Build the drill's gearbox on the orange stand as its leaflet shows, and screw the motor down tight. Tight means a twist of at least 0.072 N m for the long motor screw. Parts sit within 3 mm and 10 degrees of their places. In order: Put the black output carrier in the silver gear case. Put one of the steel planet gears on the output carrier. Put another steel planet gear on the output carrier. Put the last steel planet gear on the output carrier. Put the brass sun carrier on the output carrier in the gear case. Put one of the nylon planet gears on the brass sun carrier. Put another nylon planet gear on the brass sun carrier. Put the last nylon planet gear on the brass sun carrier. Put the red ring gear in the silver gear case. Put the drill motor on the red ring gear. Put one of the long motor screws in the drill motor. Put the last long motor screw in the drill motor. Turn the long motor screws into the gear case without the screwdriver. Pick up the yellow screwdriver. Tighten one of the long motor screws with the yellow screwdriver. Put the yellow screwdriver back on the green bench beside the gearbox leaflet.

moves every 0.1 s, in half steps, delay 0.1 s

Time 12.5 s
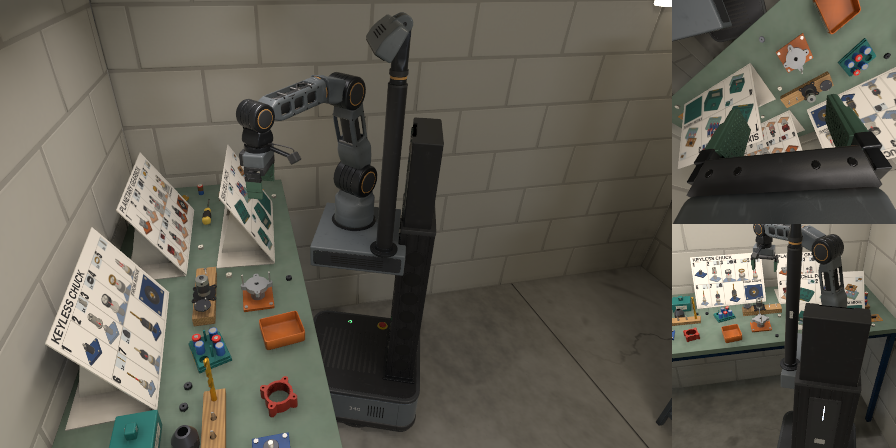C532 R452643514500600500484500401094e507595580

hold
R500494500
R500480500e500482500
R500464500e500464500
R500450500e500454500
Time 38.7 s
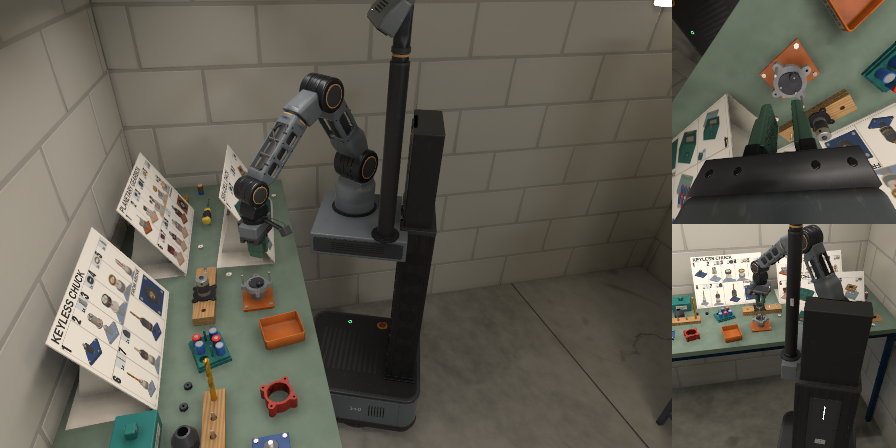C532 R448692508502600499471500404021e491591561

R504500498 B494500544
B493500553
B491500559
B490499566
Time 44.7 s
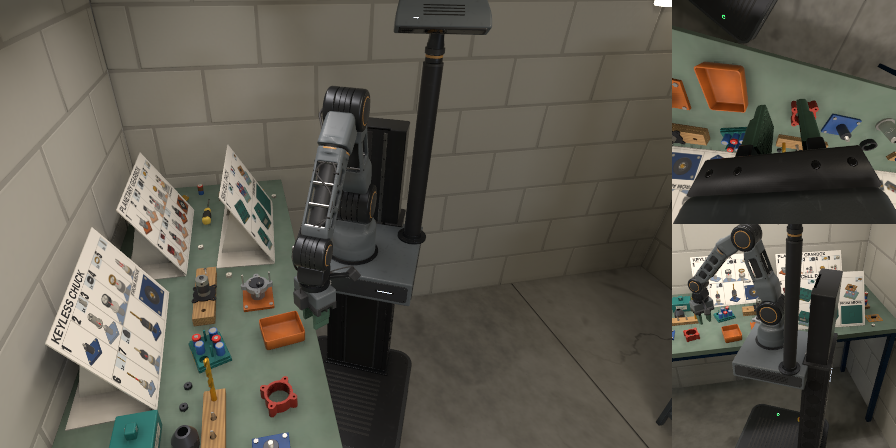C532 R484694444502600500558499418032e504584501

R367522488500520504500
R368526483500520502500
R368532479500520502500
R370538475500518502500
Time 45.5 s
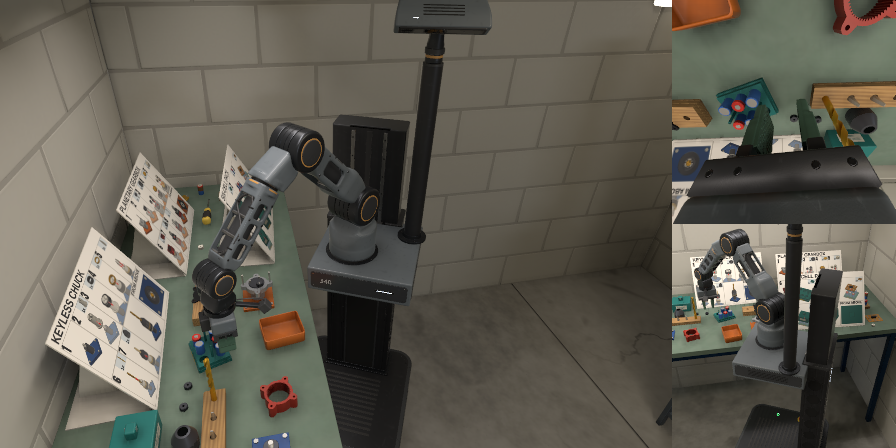C532 R435708436501600500534500406032e479601486

R403560463500516502500
R423554465500514502500
R440544472498510502500
R458532477498506502500
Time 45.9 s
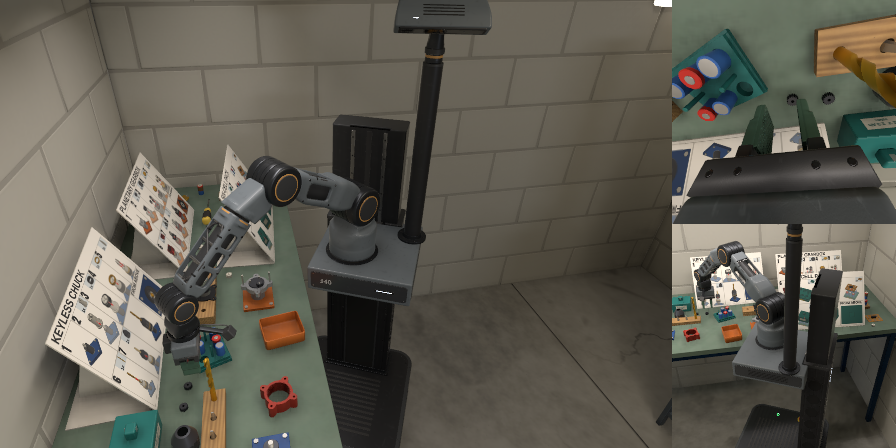C532 R415720429500600500523500403032e464622478

R475522484500504500500
R487512491
hold
hold
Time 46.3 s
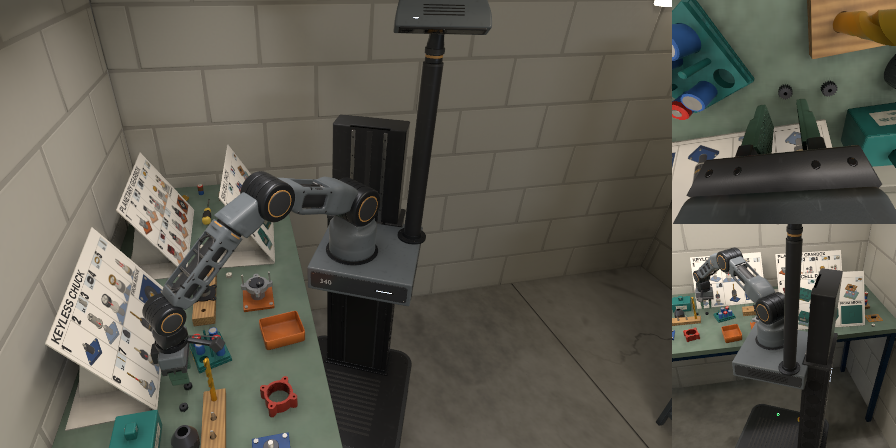C532 R411723426501600501521500402032e462627477

hold
hold
R502518496
R502536494498500502500
R502546494
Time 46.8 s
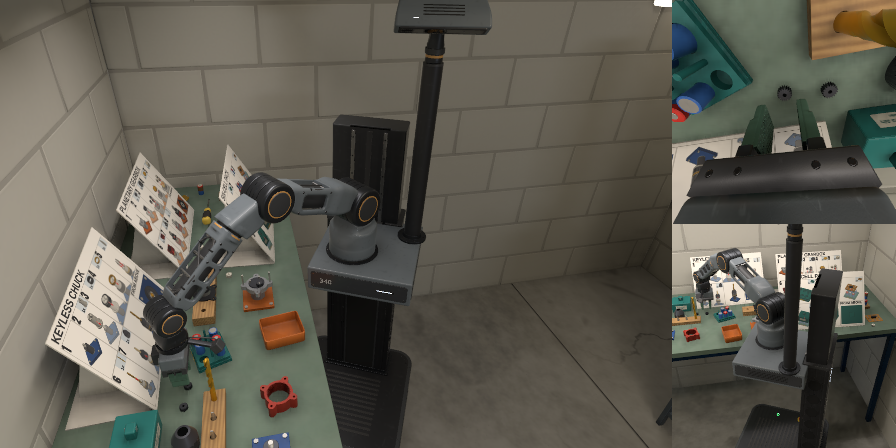C532 R412725426500600500521500402032e462628476

R500540496
R500532500
R500522500500500500468
R500510500
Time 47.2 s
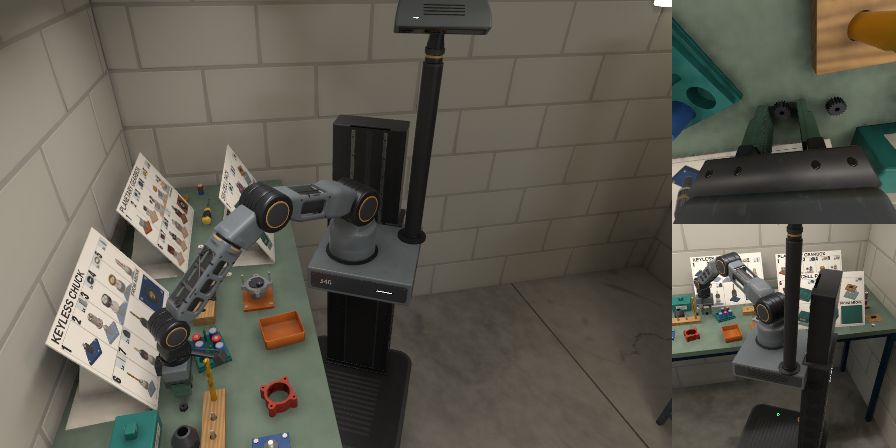C532 R412733426500600500521500402032e461633475

hold
hold
hold
hold
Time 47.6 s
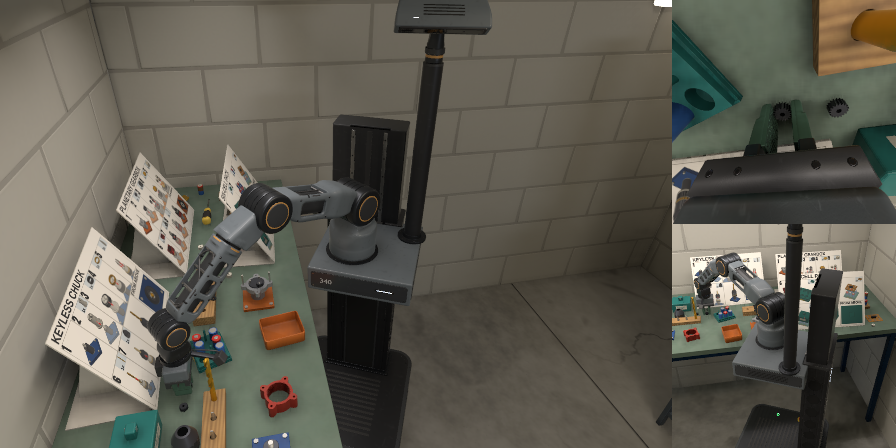C532 R412733426500600500521500402017e460634475

hold
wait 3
R502482502500502500500
R505456510500504500500
R510424525500508500500
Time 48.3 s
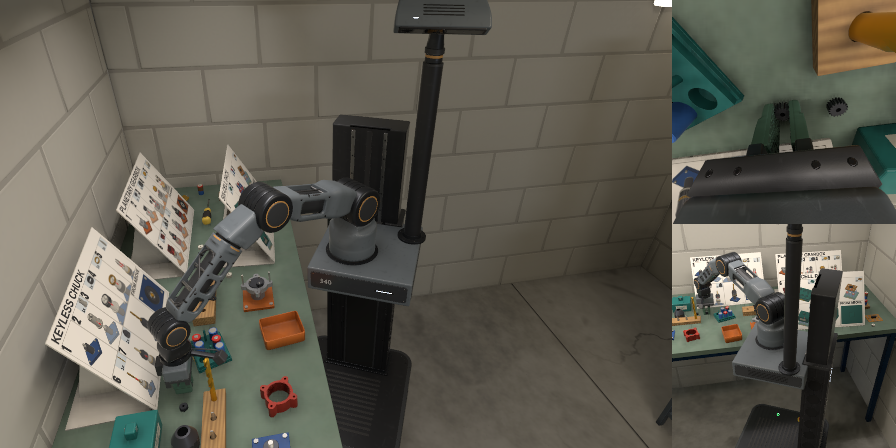C532 R412731426500600500521500402016e461633475

R515410545500512498500
R523404563500516498500
R530408578502520498500
R537422594502526498500
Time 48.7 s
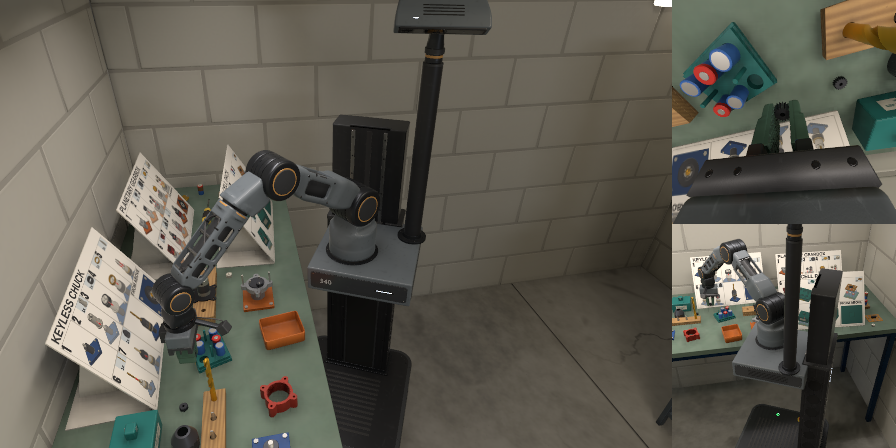C532 R416711438500600499509499400016e467611485

R540442605502530498500
R542468613500532498500
R545486619502534498500
R545496623502536500500
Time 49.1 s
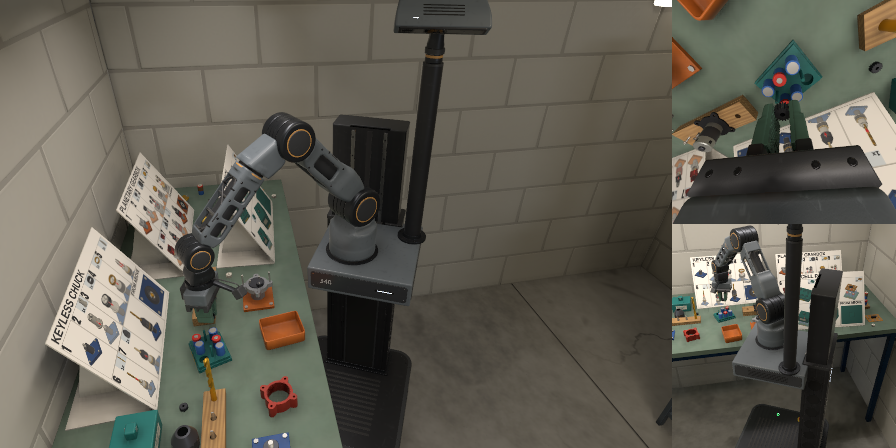C532 R424703458501600499490499401016e473598496

R545496621502536500500
R547496623502536500500
R545498621502536500500
R545502619502536500500
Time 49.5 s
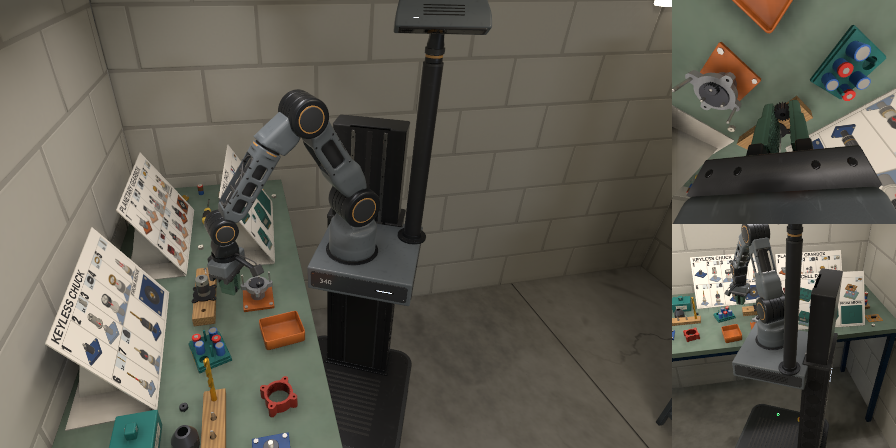C532 R433702483500600499465499406016e481589509

R545506617502536500500
R540508605502532502500
R531514590502526500500
R521528563502518500500
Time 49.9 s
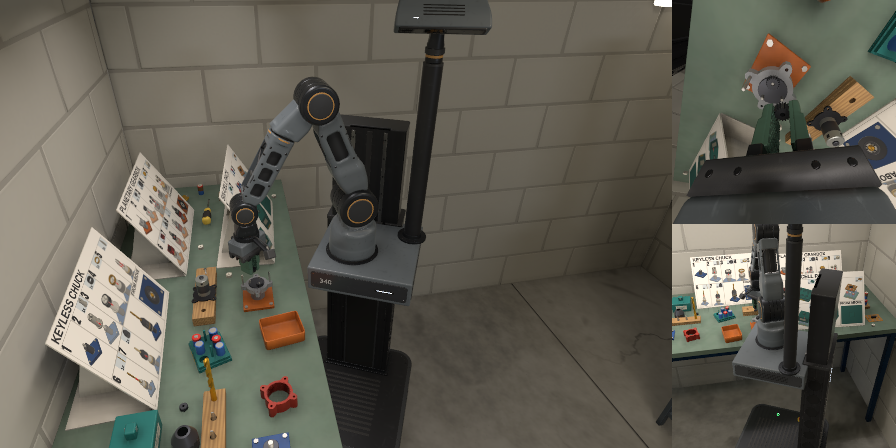C532 R441703506500600499444499417016e488584519

R511542535500510500500
R505542514
R500532504
R500516500
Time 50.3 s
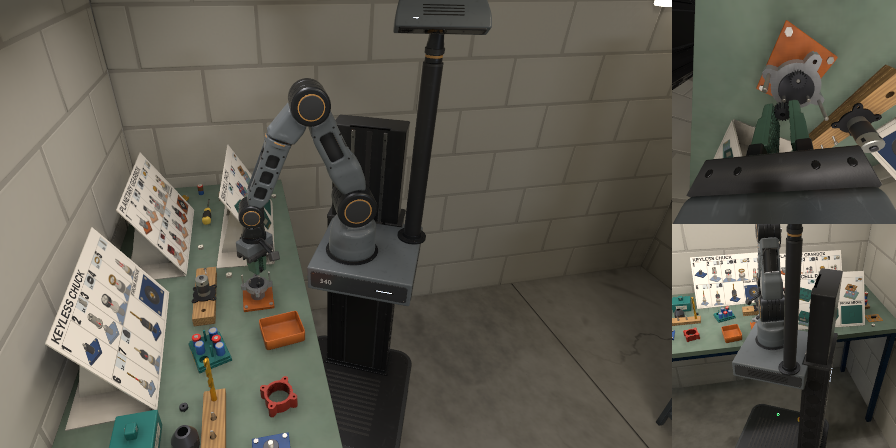C532 R444711513500600499438499421016e483586521

hold
hold
hold
hold
R498502500
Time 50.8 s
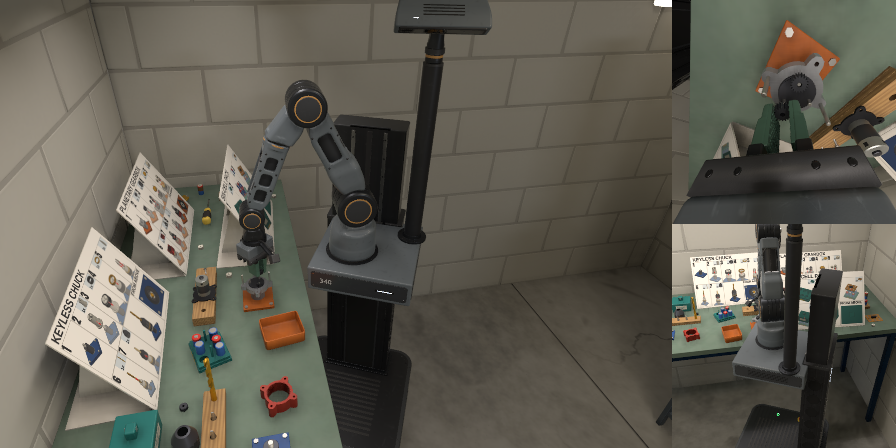C532 R444712513500600499438499421016e482586521

R496504502502500500500
R496506502
R496508500
R498510500
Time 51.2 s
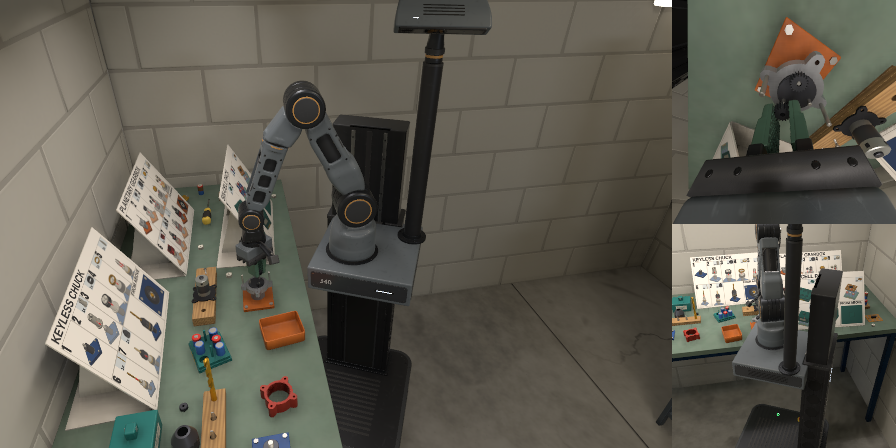C532 R443713513500600500438500421016e480587520

R498510500
R498510500
R500510500
R500510500
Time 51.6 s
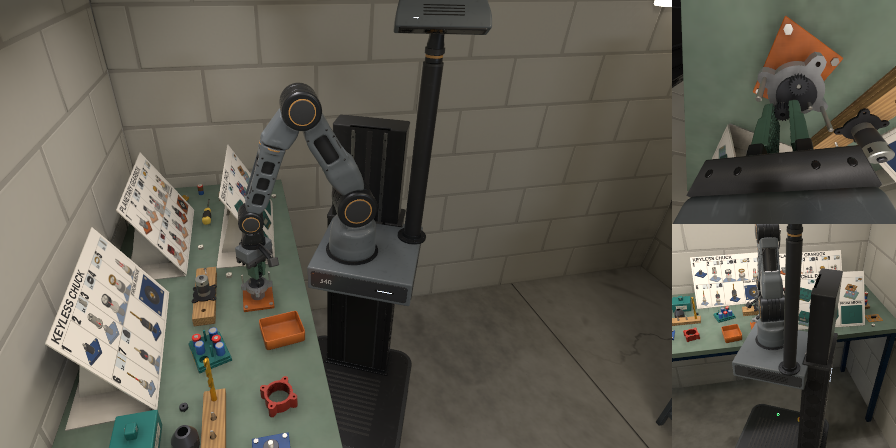C532 R443715513500600500438500421016e479588520

R500510500
R500506500
hold
hold
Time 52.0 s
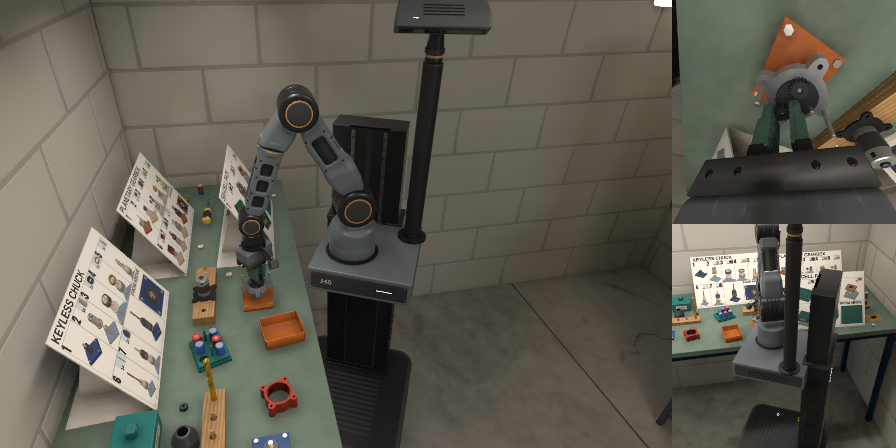C532 R443717513500600500438500421016e477589520

R500500500
hold
R500500500500500500515
R500500500500500500505
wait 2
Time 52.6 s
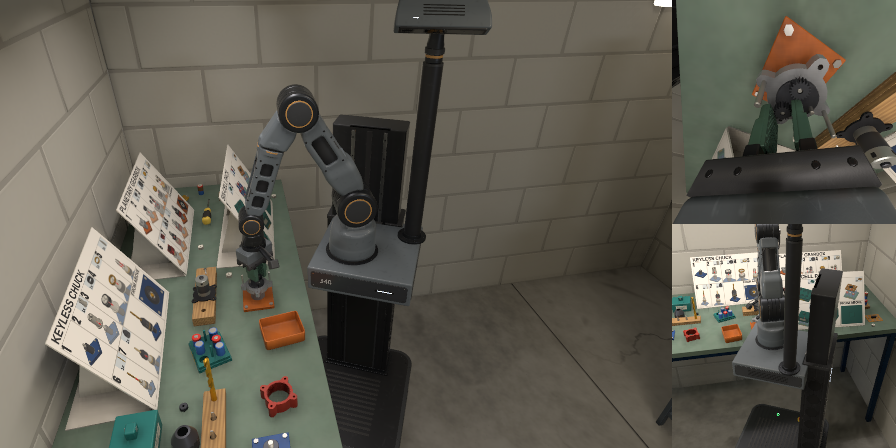C532 R443717513500600500438500421029e477589520

hold
hold
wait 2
R500478500
R500456500
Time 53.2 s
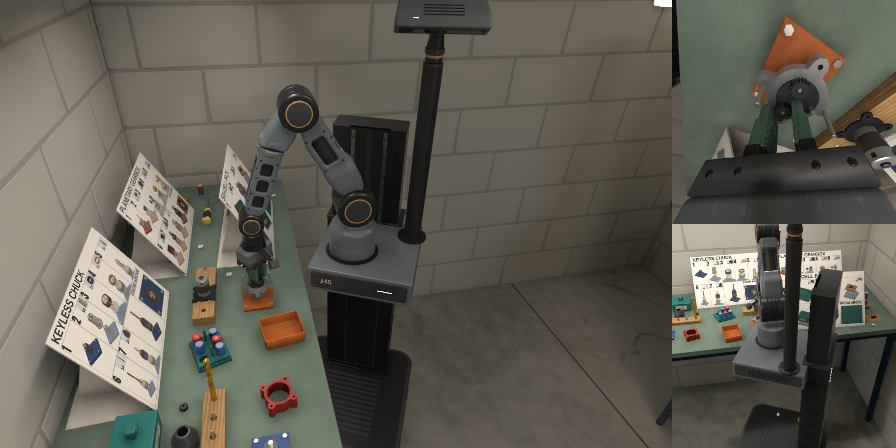C532 R443717513500600500438500421021e478588520

R500440496
R497438486500500498511
R487454457500498498500
R479474425
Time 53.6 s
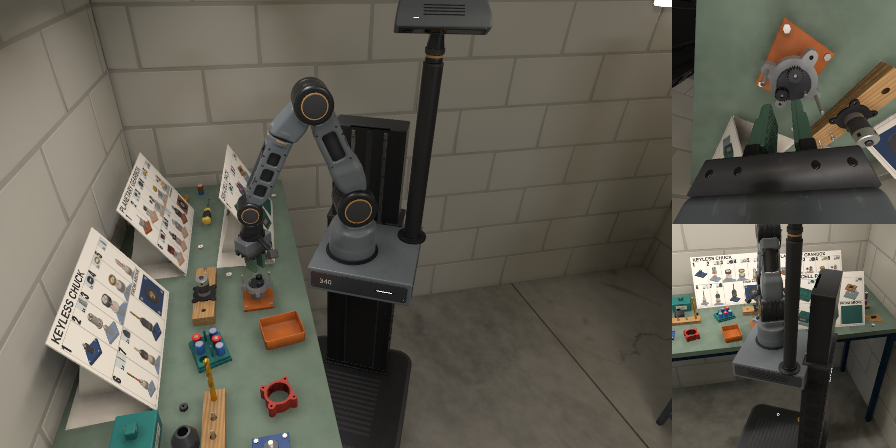C532 R442704511500600500438500421021e489584521

R473492398500498498500
R467498382498498498500
R465502372498496498500
R463504370498496498500
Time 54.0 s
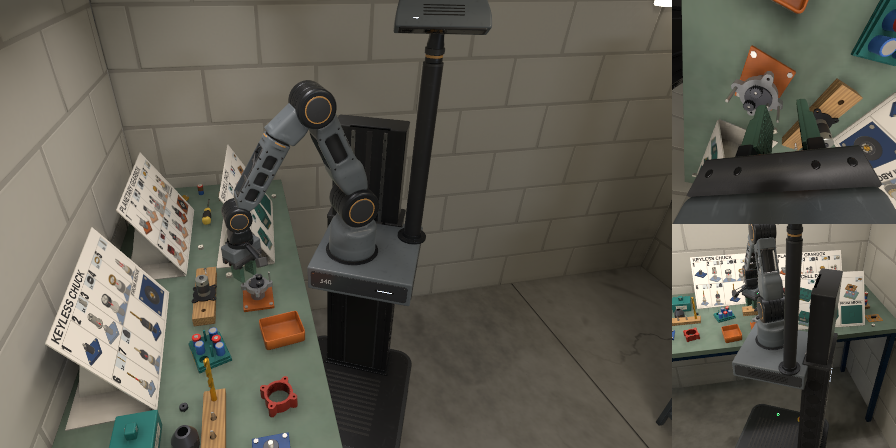C532 R437702493501600500440501420032e485586514

R463506372496496498500
R463506374496496498500
R465508372498496498500
R465510370498496498500
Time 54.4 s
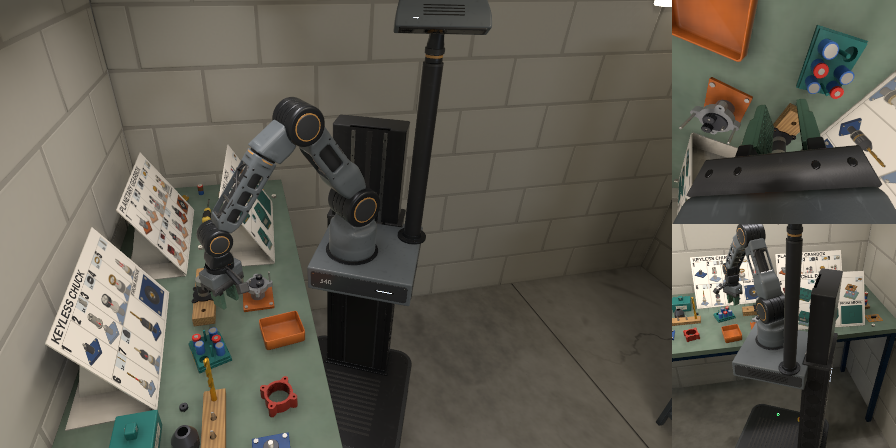C532 R429703463502600499442501418032e476595498

R463510372498496498500
R463508372496496498500
R463512372498496498500
R463520376498494500500
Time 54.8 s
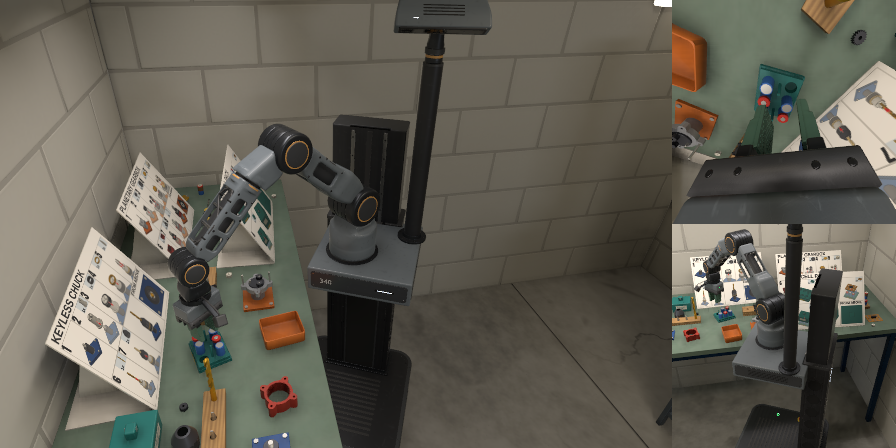C532 R422705437504600498445501417032e470609484

R466540392500490502500
R469558410500486504500
R475568438500486506500
R483564461500486506500
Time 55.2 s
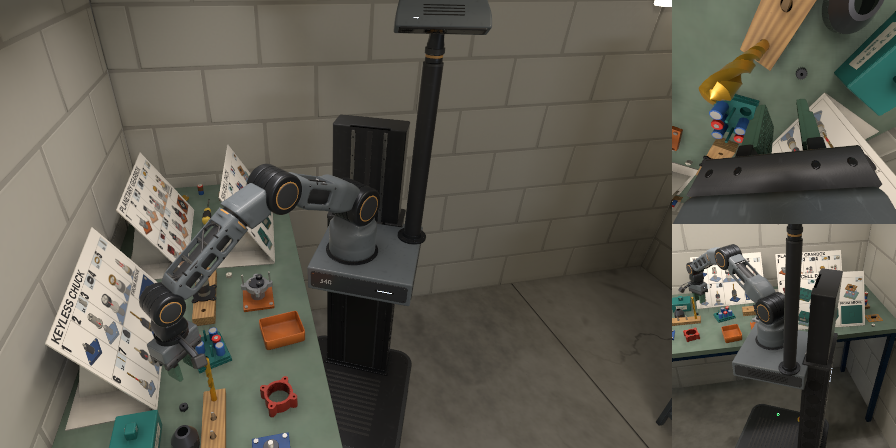C532 R416714416503600500451501413032e465629473

R488550479500490506500
R493534488500492504500
R496518496
hold
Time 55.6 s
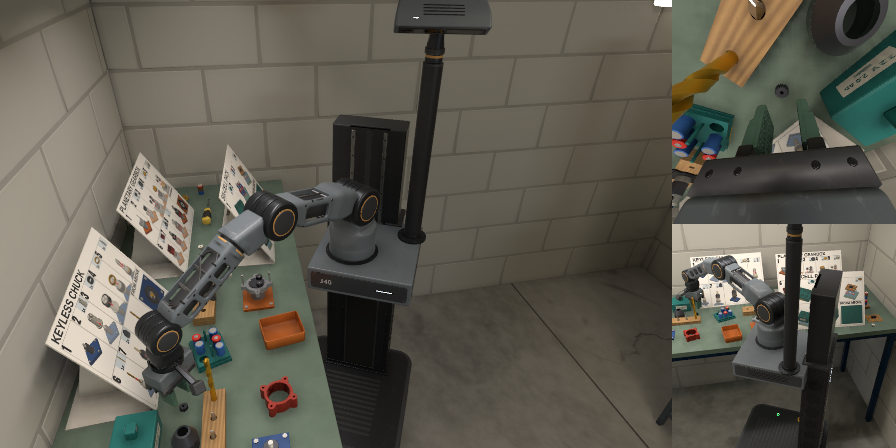C532 R414723412500600500457500410032e464637470

R500502500
hold
hold
hold
R500518504
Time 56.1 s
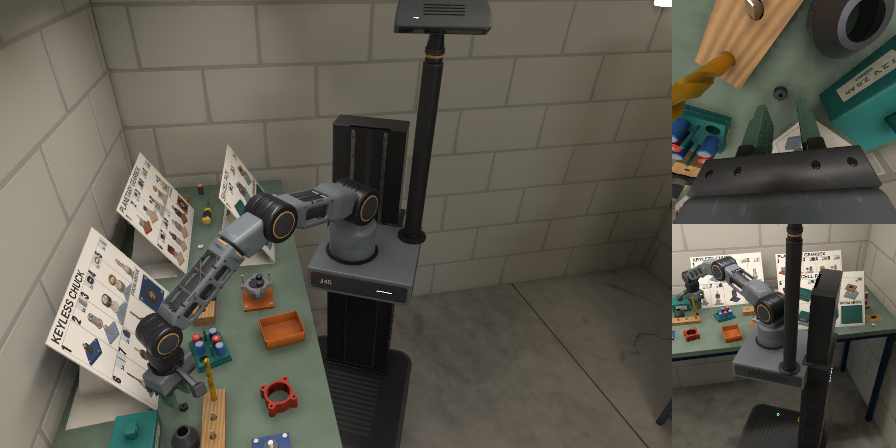C532 R414723412500600500457500410032e464637470

R500536506
R500546506
R500540502
R500532500
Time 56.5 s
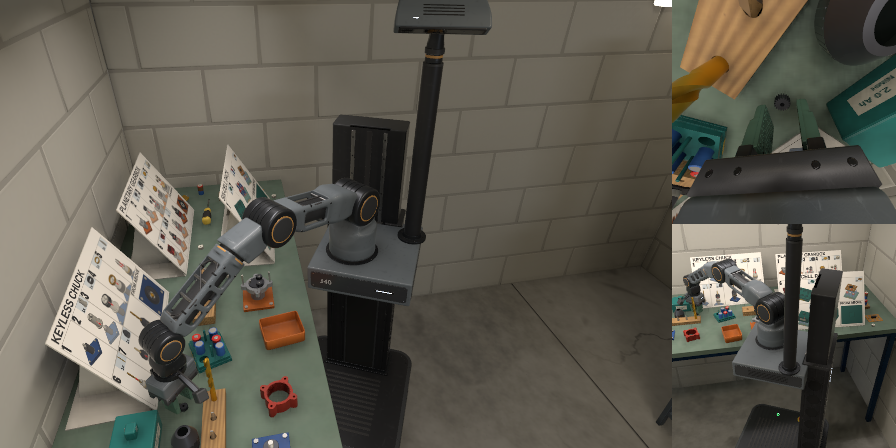C532 R414730413500600500457500410032e463640470

R500522500500500500468
hold
hold
hold
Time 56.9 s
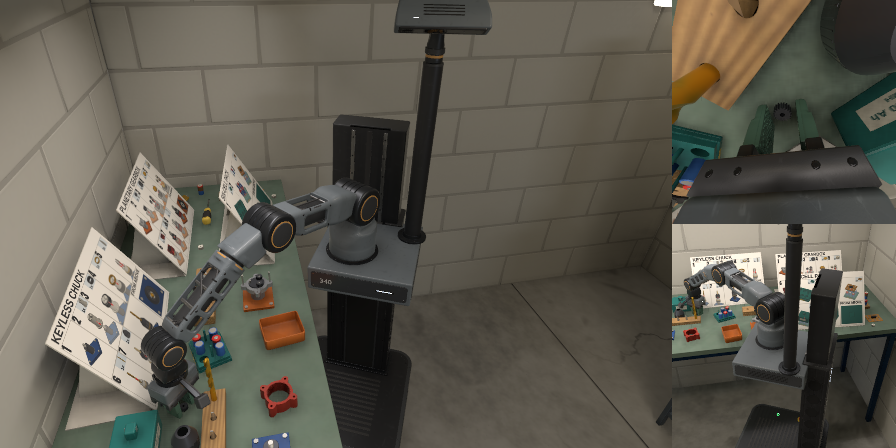C532 R414733413500600500457500410025e462643469

hold
hold
hold
hold
R502478502
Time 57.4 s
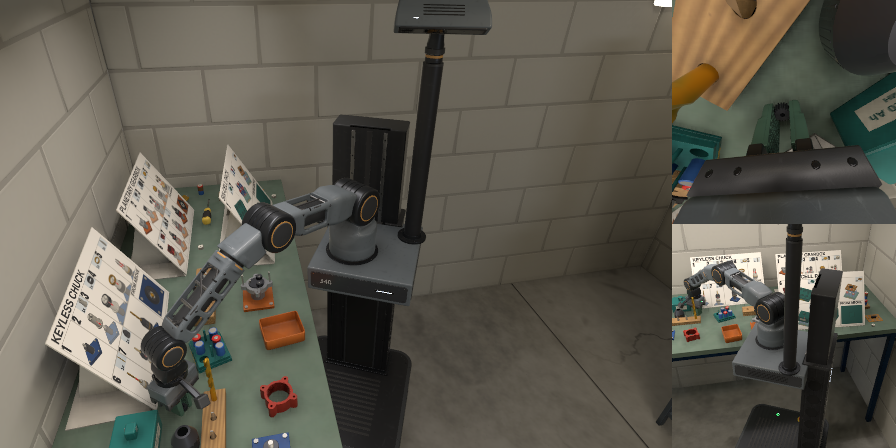C532 R414733412500600500458500409016e463643469

R504450502500502498500
R506412504498502494500
R511394515495500492500
R517398543495494492500
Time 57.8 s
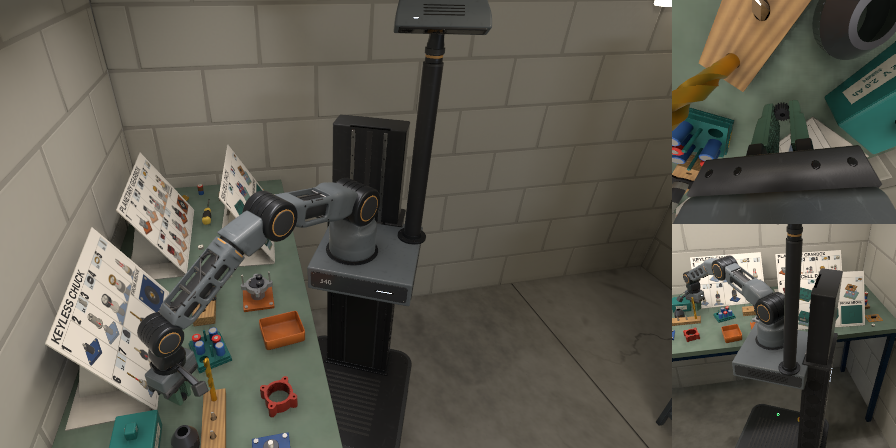C532 R415718414503600498457500410016e464631472

R525418574497488492500
R530444604500480494500
R531466624502476498500
R532484632502474500500
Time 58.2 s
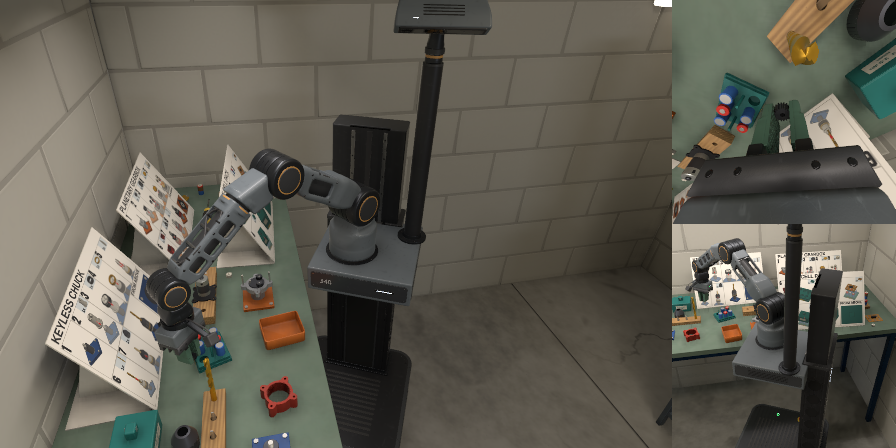C532 R420706430506600497466499406016e467614481

R532492634502472502500
R530496634502470504500
R530496636502470504500
R530496634502472502500
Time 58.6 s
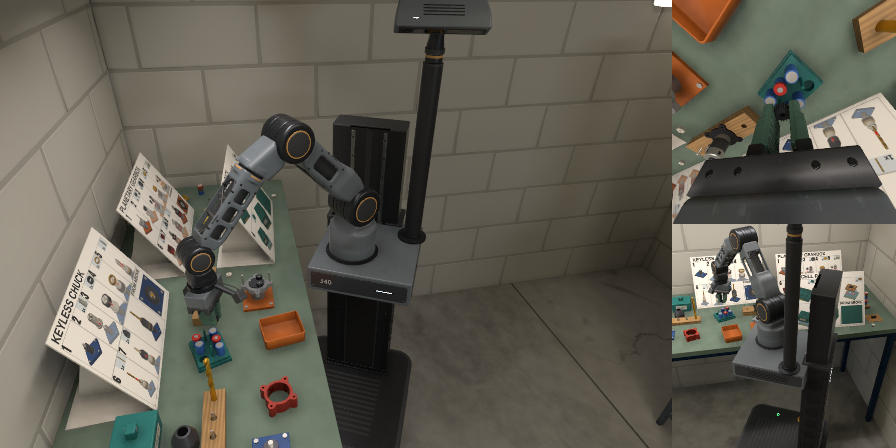C532 R426704457504600499486499401016e473599495

R530496636502472504500
R532498636500470504500
R532500634500472504500
R527500620502474504500
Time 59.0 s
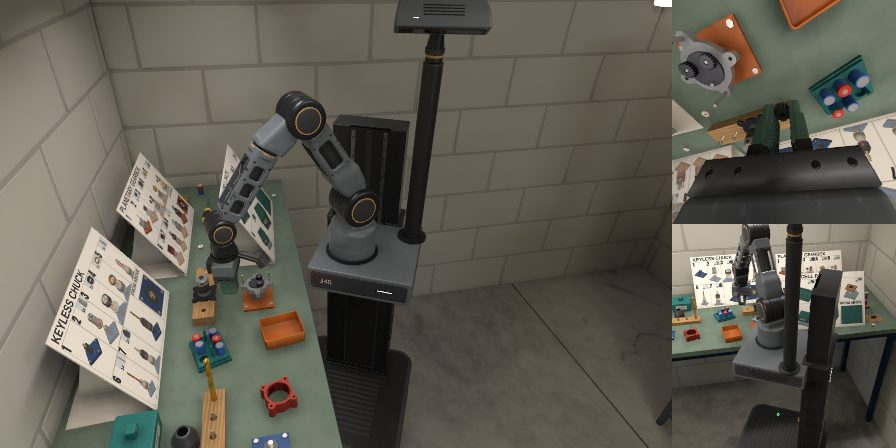C532 R432703485502600499506499400016e480590509

R524502607502478502500
R518518577502484502500
R509536547500490502500
R504540522
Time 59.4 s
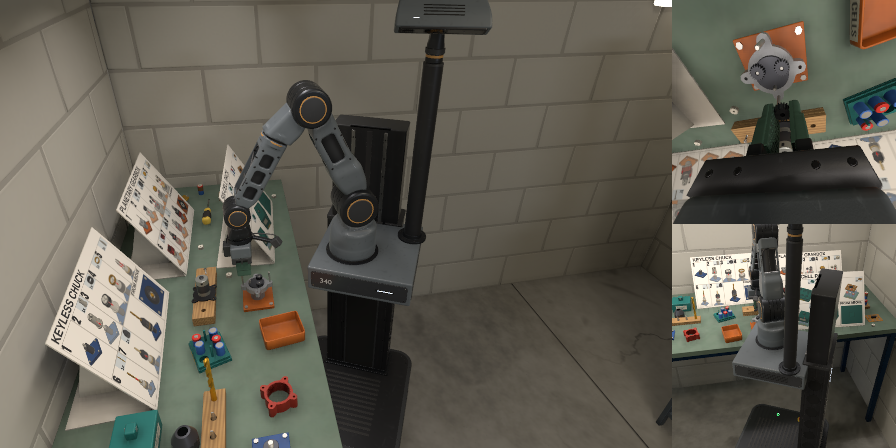C532 R436706504500600500520500402016e484586518

R501532508
R500518502
hold
hold
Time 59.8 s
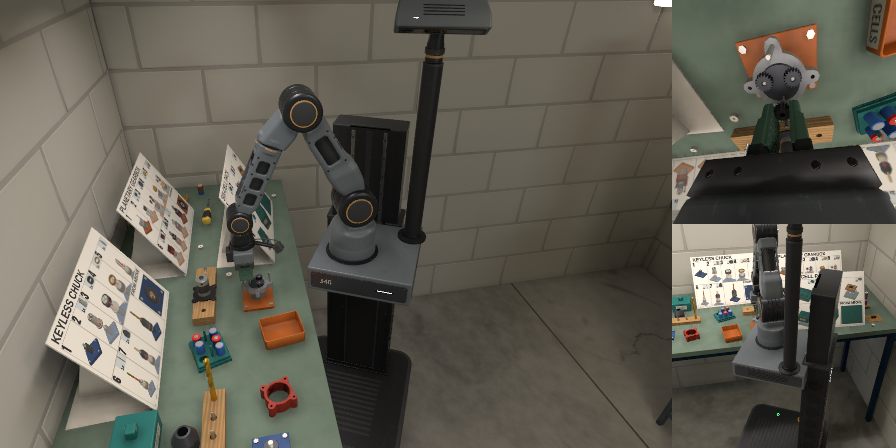C532 R437711506500600500521500402016e479588518

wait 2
R500502500
R500506500
R500510498502500500500
R500510498
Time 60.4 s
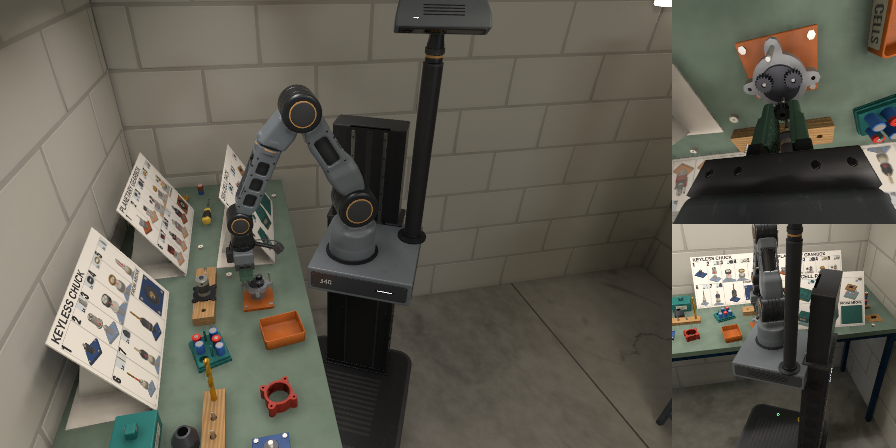C532 R437712506500600500521500402016e478589518

R500510500
R500510500
R500510500
R500510500
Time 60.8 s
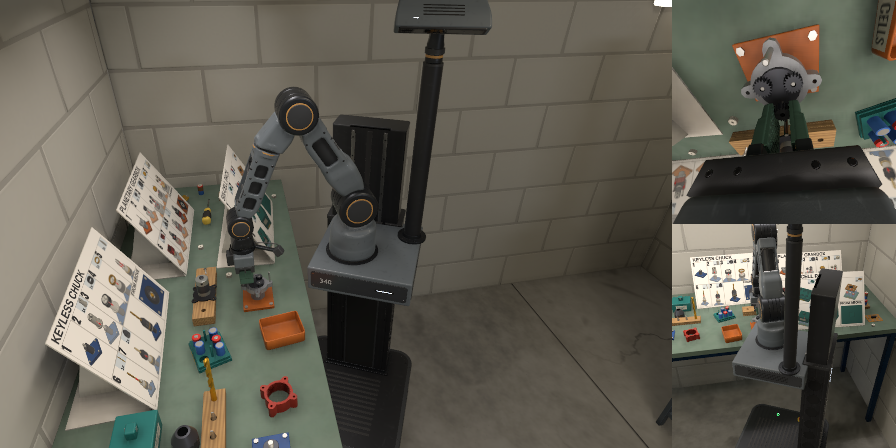C532 R437715506500600501521501402016e476590517

R500510500
R500510500
R500510500
hold
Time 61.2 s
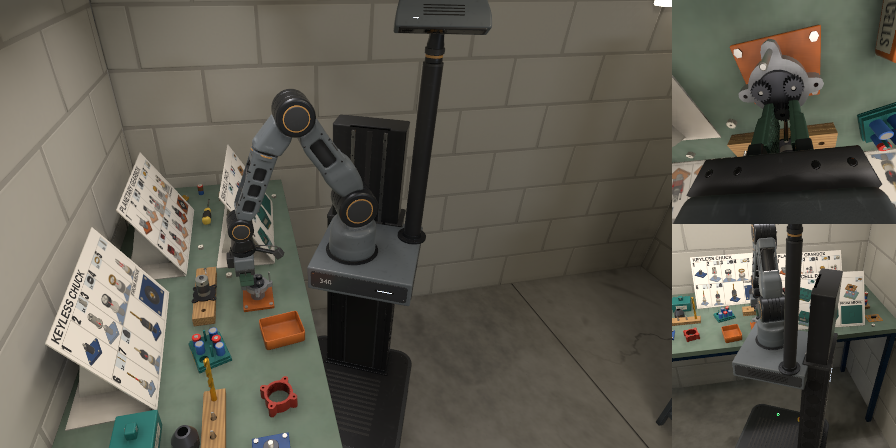C532 R437717506500600501521501402016e474591516

hold
hold
R500500500500500500514
R500500500500500500505
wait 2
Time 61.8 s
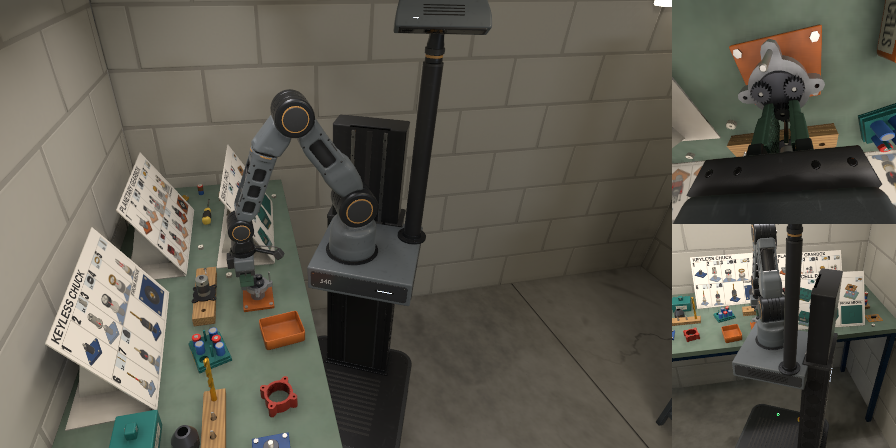C532 R437717506500600500521501402022e474591516

hold
hold
hold
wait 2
R500478500
